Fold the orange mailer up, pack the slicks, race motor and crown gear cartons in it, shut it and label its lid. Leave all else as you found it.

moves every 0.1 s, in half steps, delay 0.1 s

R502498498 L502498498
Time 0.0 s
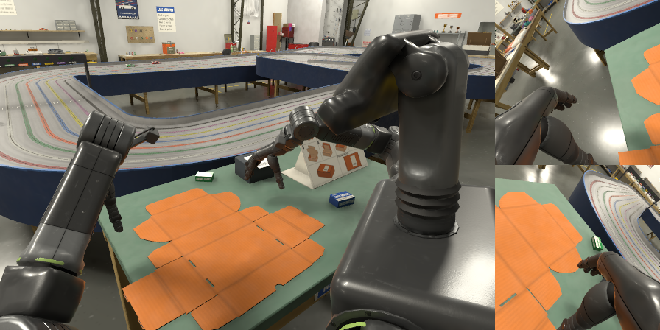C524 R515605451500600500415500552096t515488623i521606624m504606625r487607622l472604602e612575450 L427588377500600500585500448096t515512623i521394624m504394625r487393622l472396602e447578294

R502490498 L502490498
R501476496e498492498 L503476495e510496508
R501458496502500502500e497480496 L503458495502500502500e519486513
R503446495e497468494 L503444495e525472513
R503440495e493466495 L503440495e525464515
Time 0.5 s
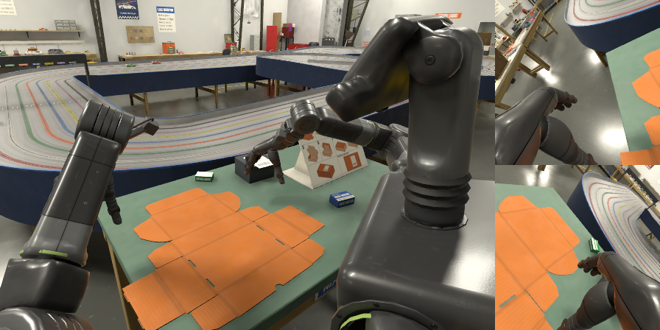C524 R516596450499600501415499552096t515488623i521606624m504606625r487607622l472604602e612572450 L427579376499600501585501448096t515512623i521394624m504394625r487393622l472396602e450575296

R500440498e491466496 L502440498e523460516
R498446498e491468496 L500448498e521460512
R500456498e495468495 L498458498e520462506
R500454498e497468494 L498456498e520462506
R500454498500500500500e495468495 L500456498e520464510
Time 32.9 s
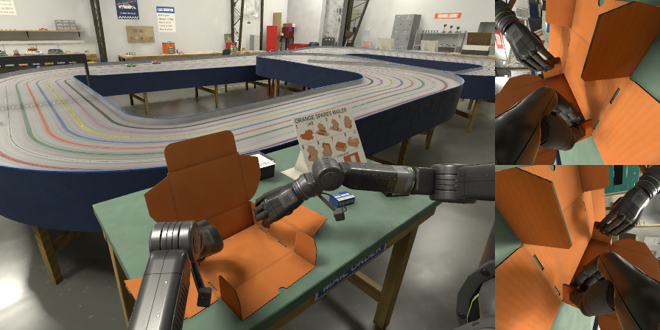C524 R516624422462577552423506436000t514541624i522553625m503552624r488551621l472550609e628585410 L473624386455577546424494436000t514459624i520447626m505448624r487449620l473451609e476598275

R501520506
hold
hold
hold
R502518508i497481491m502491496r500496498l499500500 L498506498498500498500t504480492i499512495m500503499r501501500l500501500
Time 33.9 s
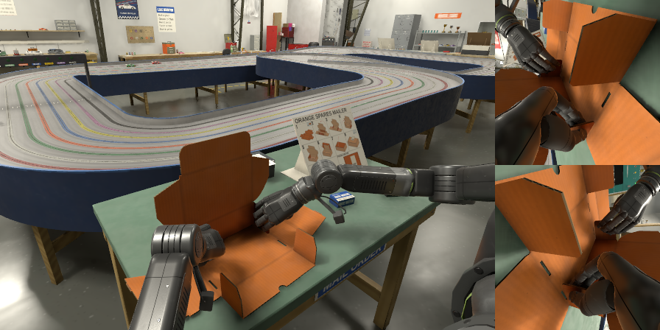C524 R516625423463578551423506436000t515541623i522554626m504552625r487551620l472550609e628585410 L474619383455577545424494436003t514463624i520445626m505445624r487446621l474449609e475597274

L515424475499490494500t500508500i500490500m500491501r500491500l499490500
Rt507533482i497480490l501499500 L507452484493482487500t500513500i500486500m500486501r500488500l497482501
L501472496490474482500t501517500i501484499m500486500r500484501l499479501
L500482502490470480500t501518500i501482500m499485501r500483501l499480501
L500490502490468480500t500518500i501482500m499483501r500481501l499480500
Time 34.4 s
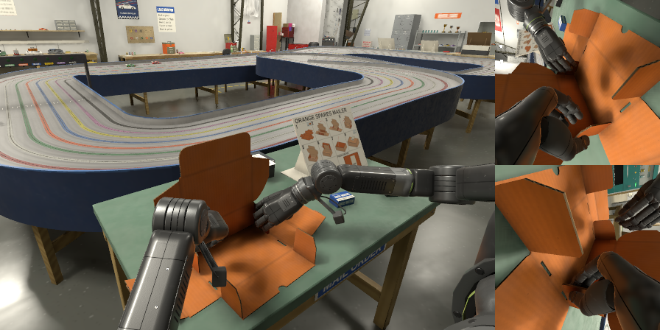C524 R516625423463578551424506436000t515541623i522554625m504552625r487551620l472550609e627585410 L476609380458584534435498424037t515480624i521427625m505428625r487429621l472426610e473595276

L498492502490468480500t500515500i500485500m499483500r500486501l500484499
L496490501490468480500r500489500
L496490503490468480500l501496499
L496490501488468480500
L496492501488468480500
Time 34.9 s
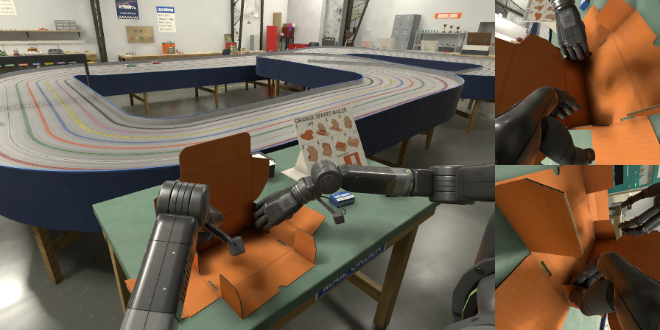C524 R516625423463578551424506436000t515541623i522554625m504552625r487551620l473550609e628585410 L476608379467593516458501409068t515495624i521412625m504412625r487412622l472410609e474595282

L492490502490468480500r500499500
L492490502490468480500
L492492502490468480500
L492494502490468480500
L492492502490468480500
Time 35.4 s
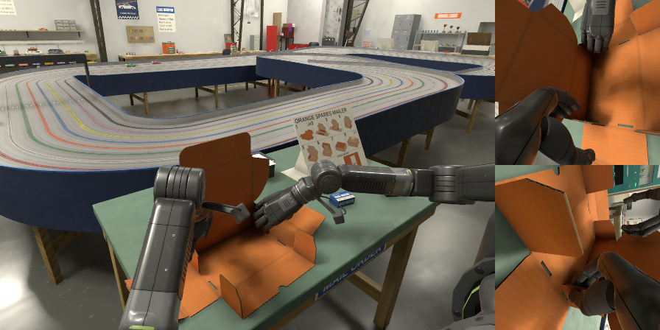C524 R516625423463578551424506436000t515541623i522554625m504552625r487551620l473550609e628585410 L474606379483599500486497401068t515495624i521412625m504412625r487411622l472409609e475594288

L490492500490468480500
Rr501497499l500498499 L492492500490470480500
L492492502490470482500
L494494501493480487500
hold
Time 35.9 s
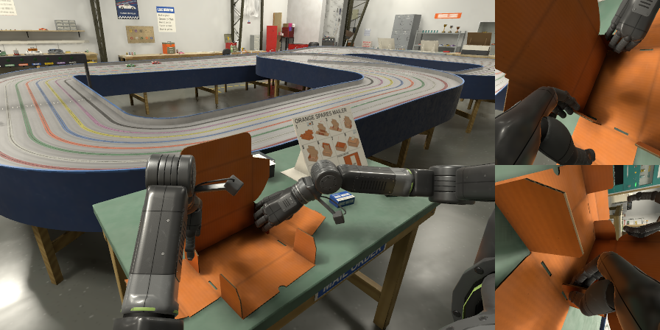C524 R516626423463578551424506436000t516541623i522554625m504552625r488551620l472549608e628585410 L473604379501600490510490401068t515495624i521412625m504412625r487411622l472409609e476592293

hold
hold
L504512509500486502500
L505526515500474500500
L505528513500480500500
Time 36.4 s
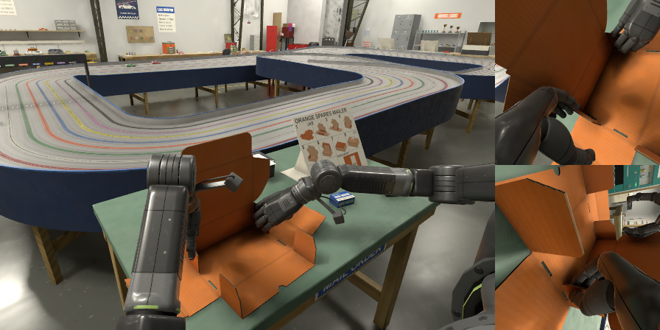C524 R516626423463578551424506436000t516541623i522554625m504552625r488551620l472549608e627585410 L473607380502599490519490402068t515495624i521412625m504412625r487411622l472409609e477594293

L501522506
Ri498479489r500498499l501499500 L500516502
L502516500
L500510500
Lm500499501
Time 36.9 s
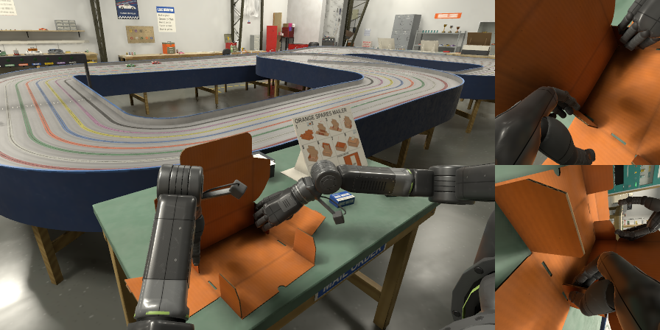C524 R516626423463578551424506436000t515541623i520553625m504552625r487551620l473549609e627585410 L473611381502600491522491403068t515495624i521412625m504413624r487411622l472409609e479596293

Ri500480490
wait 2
R500502502500500498500t504517493i500490496m500495498r500499500 Lm501497502
R502498498500500500500t499500500i499500500m500499500r500499500l499500500
Rt500499500i499501500m500501500r500501500l500501500 Lm501496502
R503492495t500499500i499501500m500502500r500502500l500502500
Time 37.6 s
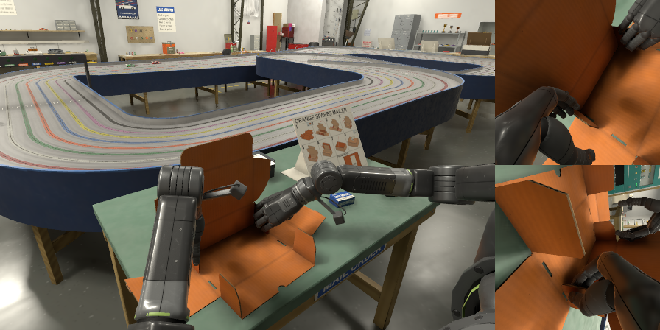C524 R516626422463578551424506436000t515539624i520555626m504553625r487551621l472549609e628585410 L473611381502600491522491403067t515495624i521412625m505414625r487411622l472409609e479596293

R515458481t500499500i500502500m500503500r500503500l500503500 Lm500495501
R527424462t500498500i500503500m500503500r500503500l500504500 Lm499494501
R548418444502500502500t500491500i500508500m500509500r500509500l499513501 L501506496
R562438433505498503500t500489500i501511500m500512500r500512501l500516500 Lm499494501
R575464426507498505500 Lm500494501
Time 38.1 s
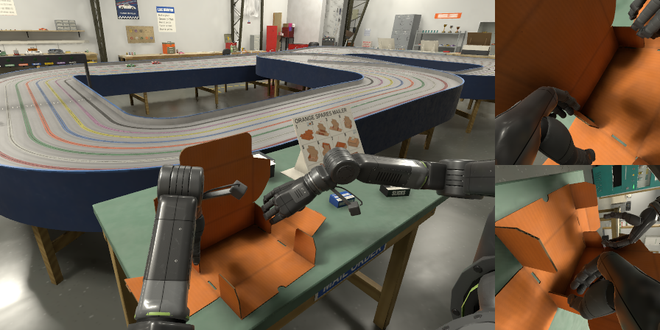C524 R525612412462576552424506436016t515531624i520563625m504562625r487561621l472562610e637581411 L473611381502600492522491403068t515495624i521412625m504413625r487411622l472409609e479596293

R578486420509498504500r500507501l500508500 Lm500494501
R577510416509498504500l500504500 Lm500494501
R568522420509498504500 Lm500494501
R543518447507498503500
R514506479
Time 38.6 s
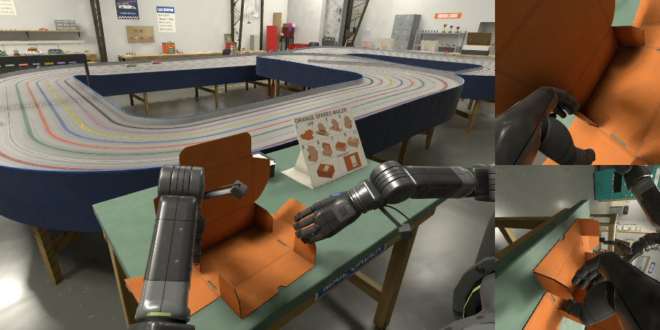C524 R543613394458571557425507435026t515527624i521567626m504567625r487567622l472570609e654581405 L474611381502600492522491403069t515495624i521412625m504411625r487411622l472409609e479596292

R500500498
hold
hold
Lm499496501
hold
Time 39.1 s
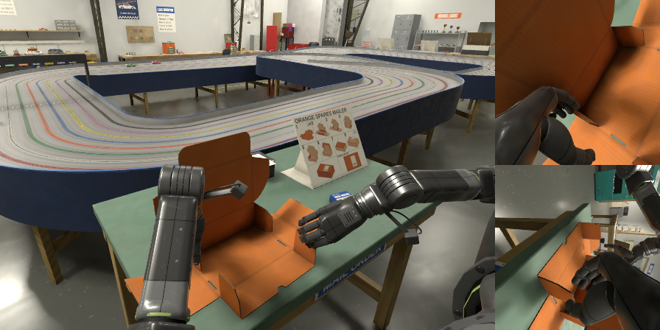C524 R543613394458570557425508435026t515527624i521567626m504567625r487567622l472570609e654581405 L474611381502600492522492403069t515495624i521412625m504411625r487411622l472409609e479596292

Lm499497501
hold
Ri500499500m500499500r500499500l500499500
R493508505t500505500i500495500m500495500r500495500l500495500 Lm500497501
R485522517
R478532525500502500500i500494500m500495500r500494500l500495500
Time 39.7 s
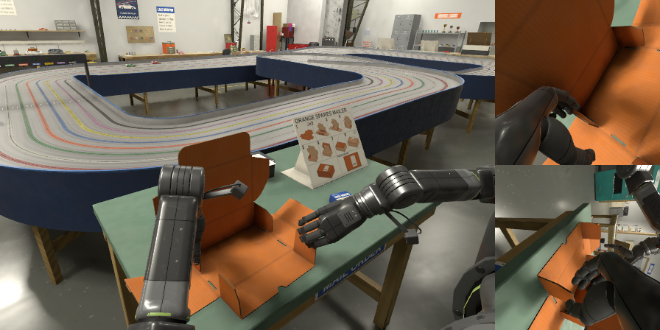C524 R542614395458570557425508435021t515529624i521565626m504565625r487565622l472567609e653582405 L474611381502600492522492403069t515495624i521412625m503411625r487411622l472409609e479596292

R477536527t500504500i500494500m500495500r500494500l500495500
R483528520i500494500m500495500r500494500l500495500 Lm501498501
Rt500503500i500494500m500495500r500494500l500495500
Rt500504500i500494500m500494500r500494500l500495500
R500498498t500504500i500494500m500494500r500494500l500495500
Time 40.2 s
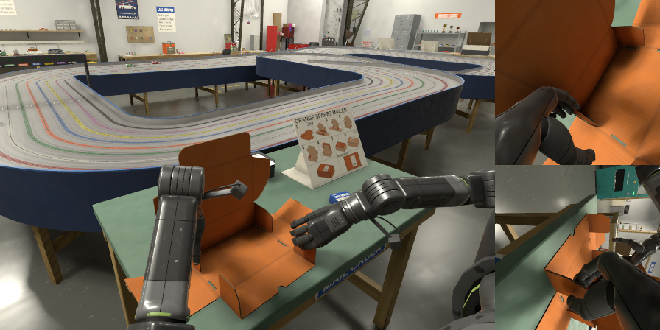C524 R538620400458571557424508435008t515534624i521556626m504557626r487556622l472560609e651584405 L473611381502600492522492403068t515495624i521412625m504412625r487411622l472409609e479596292

Rt500504500m500494499l500495500
Rl500496500
Rt501514495i500490496m500497498r500495500l500493500
R498500500t503527487i499484492m501495496
Rt505535481i498479489m501492495 Lm499497501
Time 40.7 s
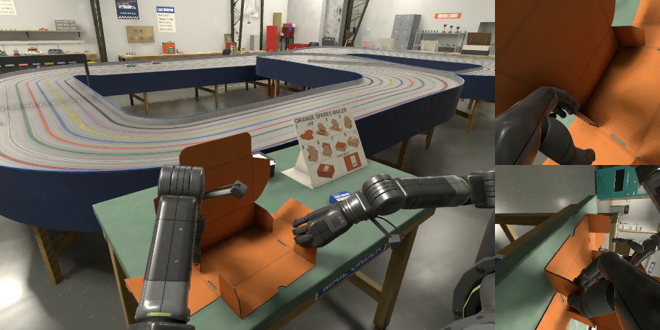C524 R538620399458570557424508435000t516538624i521552626m504551625r487549622l472551609e651584405 L474611381502600492522491403068t515495624i521412625m505412625r487411622l472409609e479596292

Rr502494497
Rt504533482i497478489m500491496r502493496
hold
Rm500492496
R496500499495500497500 Lm500496501
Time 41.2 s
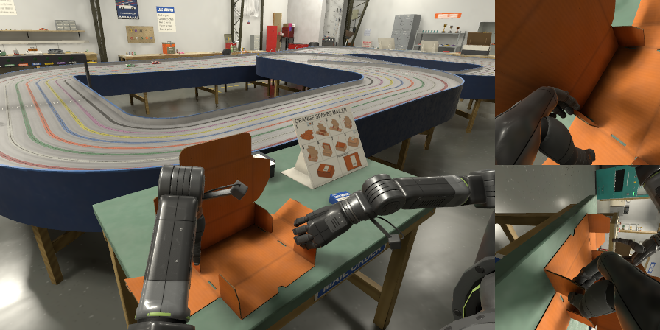C524 R538620399458570557424508435000t516539624i522552626m503550624r487548622l472549609e651584405 L474611381502600492522491403068t515495624i521412625m504412625r487411622l472409609e479596292

R492500502493502493500
R487498507486502489500
R486496511480502483500
R485496515476500480500
R485496517476500480500
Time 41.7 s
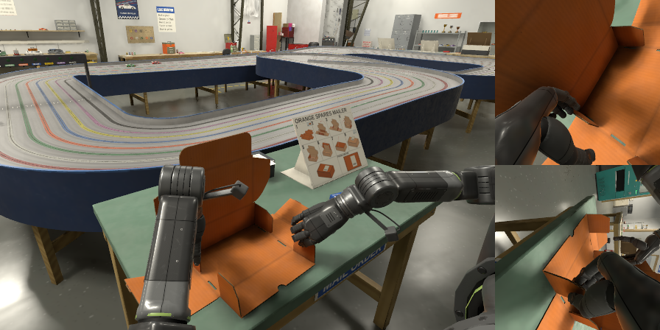C524 R537619400465579550425508435000t516538624i522551625m503550624r487548622l472549609e645582409 L474611381502600492522491403069t515495624i521412625m504411625r487411622l472409609e479596292

R485496517476502480500
R485496515476502480500 Lm500498501
R483498518471502477500
R481502520468500474500m501494498r501496498 Lm500498501
R480504522466500472500 Lm500499501
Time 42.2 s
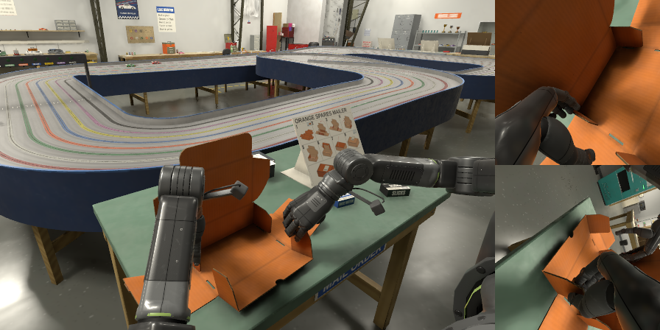C524 R534619404483594528426507433000t516538624i522551625m503549623r487547621l472549609e634579413 L474611381502600491522491403070t515495624i521412625m504409626r487411622l472409609e479596292

R480506522466502472500
R482508522468502472500 Lm501500501
R482512522468502472500 Lm501501500
R482514522468500472500
R481514520471500475500
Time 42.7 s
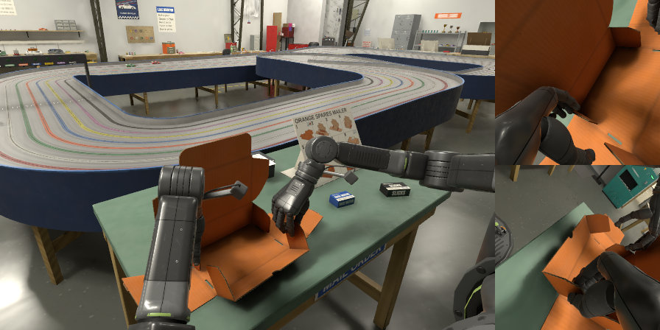C524 R530618408505600502428505431000t516538624i522551625m503549624r487547621l472549609e618577414 L473611381502600491522491403069t515495624i521412625m504410626r487411622l472409609e479596292

R485518515480500483500e451494499 Lm500502500
R488522512
R492524514499502496500
R492528512
R492532512t502534482m502493496r502494497 Lm500502501
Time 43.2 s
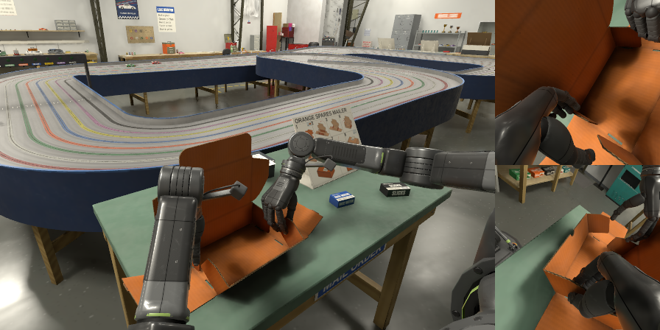C524 R527620411512599493428504431000t516539623i522551625m503550625r487548622l472549609e609576414 L473611381502600491522491403069t515495624i521412625m504410625r487411622l472409609e479596293

R494534509t504534482i497480490m502492495
R496536509
R497534507r501495497 Lm501502501
R501528504
R504522499
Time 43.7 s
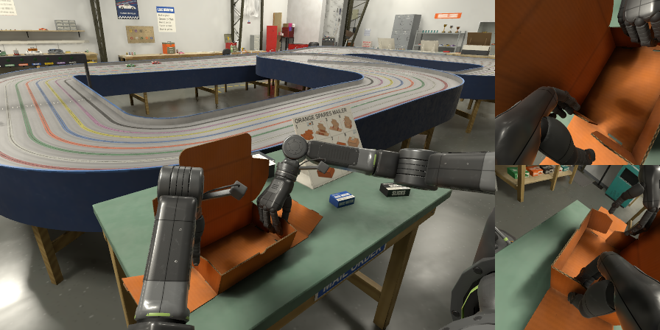C524 R524623414513599492428504431000t516539623i522551625m505550625r488548622l472549609e606577413 L473611381502600491522491403069t515495624i521412625m504411625r487411622l472409609e479596293

Lm500502500
Rr500496498l501499499
hold
L504504499496488499500
L509502502496472499500
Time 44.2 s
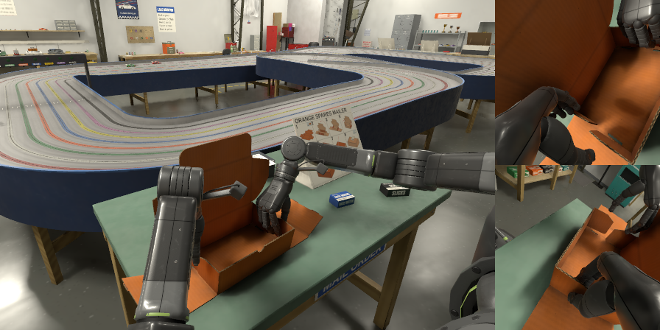C524 R524624414513599493428504431000t516539623i522551625m505550625r487548622l473548609e606577413 L473611382502600491525491404068t515495624i521412625m504413625r487411622l472409609e479596293

Rr502495498l499500500 L513502506496462499500
L513502506495460497500m500500501
L511504502500472498500
L508506498504486501500m500499501
L505510495507496505500
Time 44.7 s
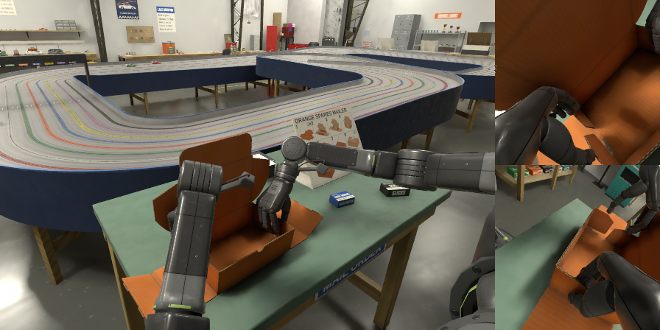C524 R524624414513599493428504431000t516539623i522551625m505550625r488548622l472548609e606577413 L476611383505600493548491413068t515495624i521412625m504413625r487411622l472409609e482598296

L503512493507500505500
L503514493507500505500
L503518493507500503500m500499500
hold
hold
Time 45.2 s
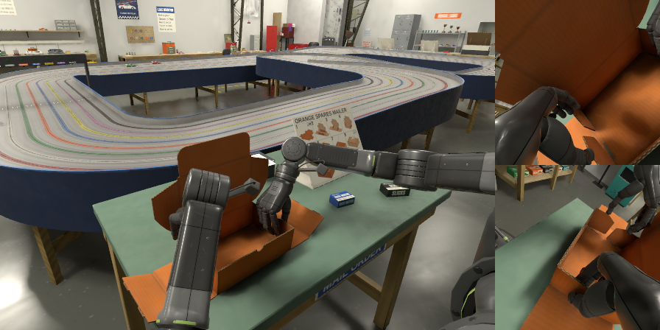C524 R524625414513599492428504431000t516539623i522551625m505550625r488548622l472548609e606577413 L476611383501600500549499413067t514493624i521412625m504411625r487411622l472409609e483600293

L503520495500500500500
hold
Lt502503501
L503518493t503503501
R504508497t502522491i498487495m500495498r500497499 Lt503504500
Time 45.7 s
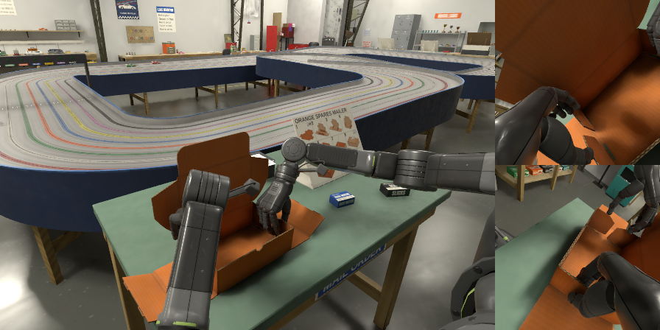C524 R524625414513599492428504431000t517539624i522551625m505550625r488548622l472548609e606577413 L476611383501600500549499413066t514492625i521412625m504411625r487411622l472409609e483600293

R502500498t500504499i500498499m500499500r500499500 Lt503505500
R500496498500500500500t500499500i500501500m500501500r500501500l500501500 Lm501501500
Rt500499500i501501500m500502500r500502500l500502500 Lt503506500
R500482500t500499499i500502499m500502499r500503500l500503500
R498440502t500498500i500502500m500503500r500503500l500503500
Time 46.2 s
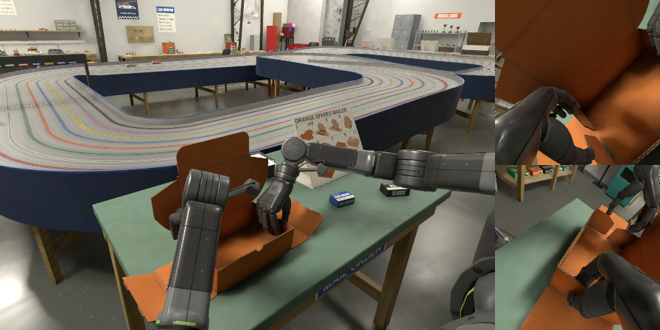C524 R525624414513599492428504431002t517536624i522554626m505552625r488550622l472550608e606577413 L476611383501600500549499413068t515494624i521412625m505411625r487411622l472409609e483600293

R502410510502504502500t499493500i500510499m500509500r501507499l499509500 Lt502505500
R511420514502514502500t499488500i500515499m500513500r500517500l499516501 L503520493500500502500
R522450520500526500500t499484501i499517500m499514500r500521500l500520501 Lm499502501
R527470521500534502500t499482500i499517500m499515500r499521500l501517501 Lt501502501
R529480521500538502500t500482500i499517500m499516500r499520500l499520500e559492509 Lt501501501
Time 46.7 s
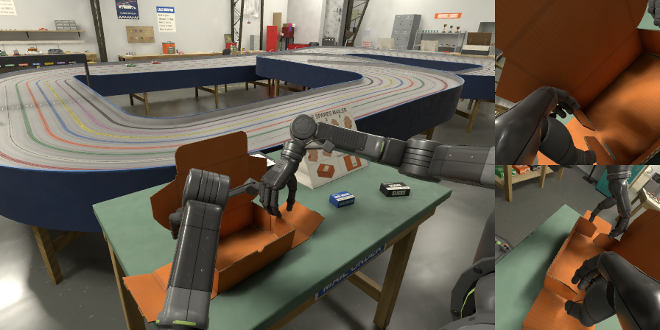C524 R528608418511599491418504443037t515520625i521573625m505569625r488572622l472572610e613571416 L476611383501600499549499413071t515498624i521412625m504412626r487411622l472409609e483600293

R531486523502540502500t500484500i500516500m500517501r500513500l500518499 Lt501500501
R533490524502538502500t500491500i500510500m500514500r500511500 Lt501497500i500502500
R535492524502538502500 Lt501488500i500505500m500503499
R537492523502540502500 Lt501479499i500510500m501505499
R535492524500540502500l500501500 Lt501477499i500510500m501506499
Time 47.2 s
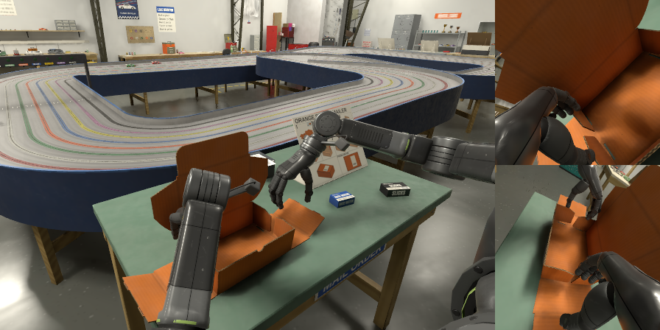C524 R536606425506599490403503474068t515505624i521588625m504588625r488589622l472590609e629570417 L476612383501600499549499413058t515488624i521417625m504414625r487411622l472409609e483600293

R535490524501538504500 Lt501490499i500503500m500502500
R535492524502538502500 Lt501500500i500497500m500499500
R535494524502538502500 Lt500506500i500494500m500497500
R533496524502538502500 L499512496t500508501i500495500m500497501
R535500524500538502500 Lt500509501i500496500
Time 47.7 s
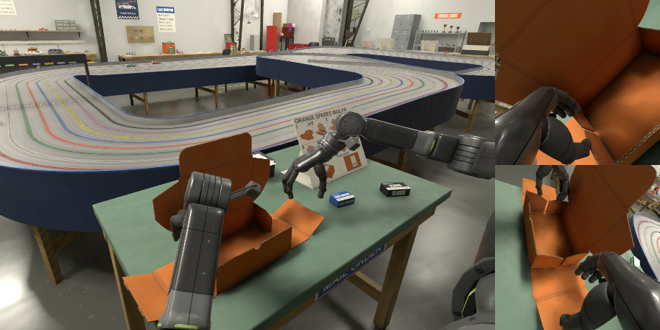C524 R546604432500600491401501512068t515505624i521588625m504588625r488589622l472590609e643568415 L476612383500600500549500413051t515482624i521416625m504416624r487411622l472409609e483601292

R535502522500538502500 Lt500509501i500497500m500496501
R537508521496538503500 Lt500509501
R539514523493538505500 Lt500509501i500498500m500497501
R541520525489536506500 Lt500509500
R541524525489536506500 Lm500498501
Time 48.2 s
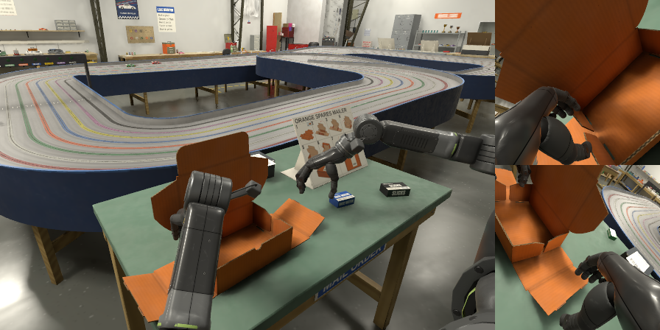C524 R555607438493599487409499541068t515505624i521588625m504588625r488589622l472590609e654566411 L476612383500600500549500413056t514485624i521413625m504414624r487411622l472409609e483600292

R539526523489536506500 Lt501509500
R539528523489536506500e537488483
R534524518491532504500e532486486
R520514510494518501500
R506504501498506500500
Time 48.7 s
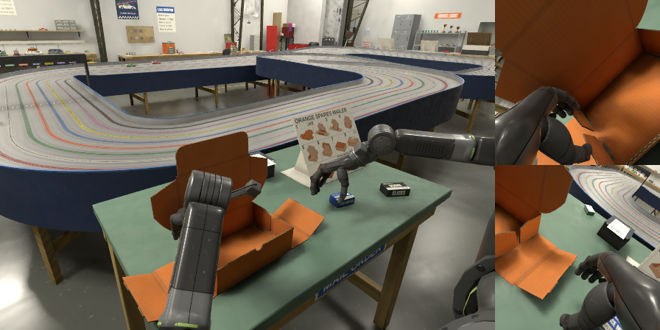C524 R563613443484597481423500564068t515505624i521588625m504588625r488589622l472590609e662564408 L476611383500600500549500413059t514487624i521413625m504413625r487411622l472409609e483600292

Li500499500
R498498498
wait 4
R496500499
hold
hold
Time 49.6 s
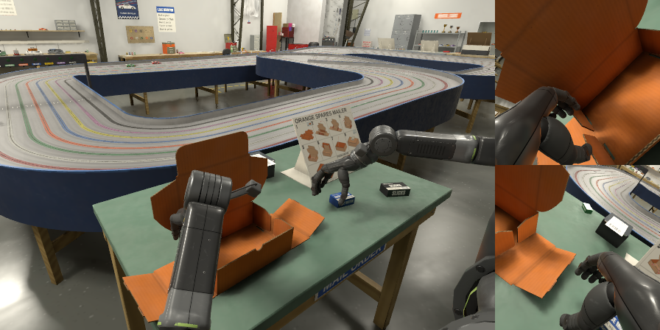C524 R563613443484597482423500564068t515505624i521588625m504588625r488589622l472590609e662564408 L476611383500600500549500413059t514487624i521412625m504414625r487411622l472409609e483600292

R500498500
hold
Rt500499500i500502500m500501500
Rt500494501i501507501m500505501r500490499l501496501
Rt500488500i502510501m501511501r501466485l504472500
Rt500486499i503514499m502515500r502454461l507451483
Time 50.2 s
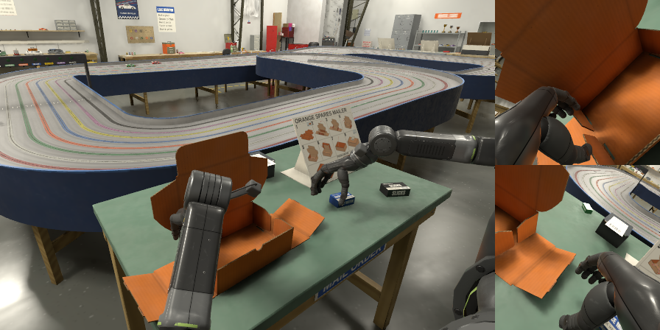C524 R563613443484597482423500564081t515499625i522595626m505594626r488575619l474582611e662564408 L476611383500600500549500413059t514487624i521412625m504414625r487411622l472409609e483600292

Rt500489498m502513499r502465450l506455459
Ri501507498r501486461l501477455
Rr501498482
Ri500501500l500503489
R498500498t500501500i500496501m500498500r500500498l501501495
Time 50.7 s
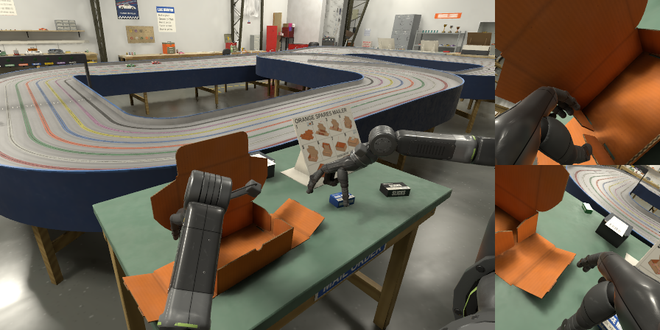C524 R563613443484597482423500564096t515488623i524606624m506606625r490540567l478539562e662564408 L476611383500600500549500413059t514487624i521412625m504414625r487411622l472409609e483600292

R497522496t500507501i500488501m500492500
R495550493t500512501i500485501m500487500r500500499
R494572491t500515501i500488500m500487500
R492572491t500508500i500495500m500494500
R488550490t500505500i500497500m500495500
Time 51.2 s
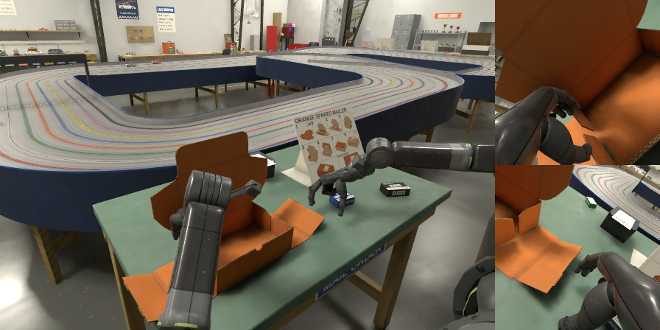C524 R562626442485597481423500564073t515503624i524589625m506592625r490540566l479539560e661569407 L476611383500600500549500413059t514487624i521412625m504414625r487411622l472409609e483600292

R480522483t500506500i500496500m500496500l500500499
R476504480t500502500i500499500m500499500
R476498480m500498500
R476472482500494500500m500499500
R479438486500486500500
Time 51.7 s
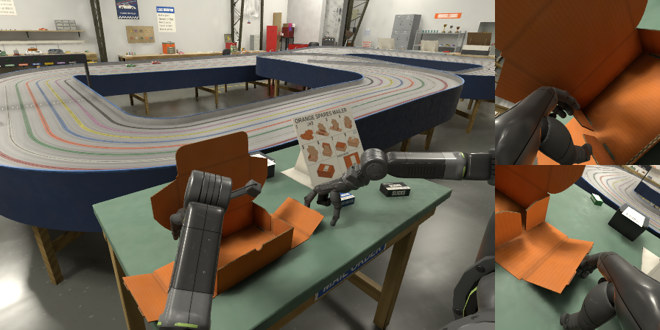C524 R557627438485597481423500563068t515506624i523588625m506589625r490540566l479539559e658572408 L476611383500600500549500413059t514487624i521412625m504414625r487411622l472409609e483600292

R477428486504482501500
R472440483507480503500i500501500
R470454479507480503500
R470456479509480502500
R467466478509474504500i501501500
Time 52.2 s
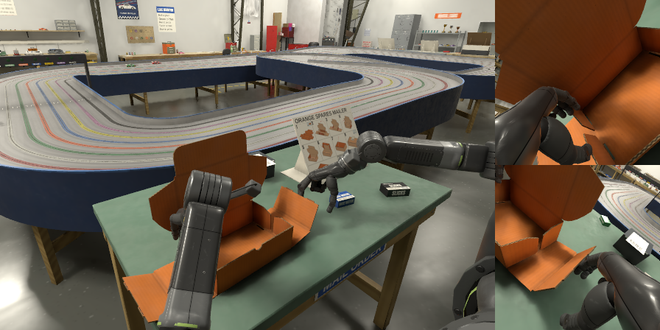C524 R551613434486598484413496550068t515505624i523588625m506588625r490540566l479539559e655569410 L476611383500600500549500413060t514487624i521412625m504414625r487411622l472409609e483600292

R463474479512466508500
R462480481514462508500
R462480481514462508500
R466484482512466508500e477502509
R471492485508470511500e483504505
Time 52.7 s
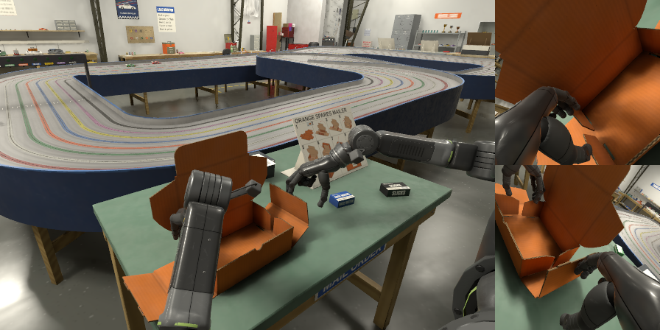C524 R542608429483598490403486520068t515505624i523588625m506588625r490540566l479539559e649570412 L476611383500600500549500413060t514487624i521412625m504414625r487411622l472409609e483600292

R473496487508472511500
R473500487506474511500
R471500487506472511500
R473500487506472511500i502501500
R471502487506472511500
